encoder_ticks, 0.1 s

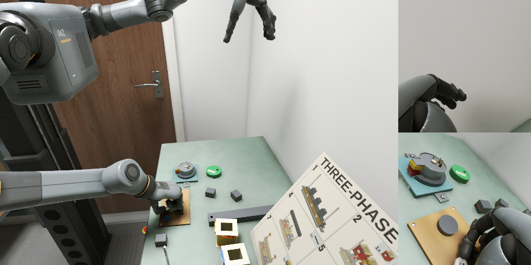R joints -14 67 -46 118 -3 -28 55, 366 -246 14, -1 1 -100, 93 37 0, 6, tips 17 27 108, 25 55 110, 6 44 75, -13 40 66. L joints 95 21 -50 62 -127 92 -128, 631 -109 485, 0 -1 -100, -100 0 0, 96, tips 17 13 122, 29 -106 123, 6 -107 125, -18 -107 121. Torso joints 772. Camera 450 -728 550, 4 87 -49, 100 -8 -6
1889,2811,1521,3390,2018,1730,2679,6,17,27,108,25,55,110,6,44,75,-13,40,66,3125,2290,1483,2752,598,3089,596,96,17,13,122,29,-106,123,6,-107,125,-18,-107,121,772

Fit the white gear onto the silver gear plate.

1889,2811,1521,3388,2018,1730,2679,0,17,32,106,25,53,107,6,44,72,-13,40,63,3125,2290,1482,2751,598,3089,596,96,17,13,122,29,-106,124,6,-107,125,-18,-107,121,772
